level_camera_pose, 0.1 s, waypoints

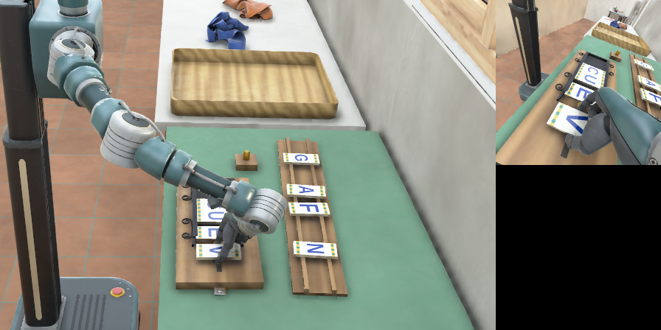R 0 993 1297, -35 94 -4, -8 1 100, 29, tips 16 17 124, 15 77 125, 6 45 62, -10 43 56, -22 41 51. Base. Camera 1029, 3 51 86, 100 -6 0
R500748574465594496492501600029t500500500i500500500m500500500r500500500l500500500 B500500500

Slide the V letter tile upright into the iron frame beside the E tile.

R500748575465594496492501600015t500502500i500498500l501499501
